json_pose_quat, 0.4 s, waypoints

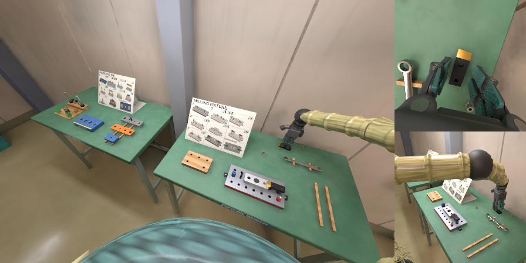R 909 -411 892, 0 0 -100, 95 -31 0, 47. Base. Camera 130 18 1643, 69 17 -70, 24 -97 0
{"arm": {"position": [0.909, -0.411, 0.892], "rotation": [0.003, 0.809, 0.588, 0.000], "gripper": 0.047}, "base": [0.000, 0.000, 0.000]}

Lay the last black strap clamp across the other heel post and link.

{"arm": {"position": [0.908, -0.410, 0.871], "rotation": [0.002, 0.812, 0.584, -0.001]}}
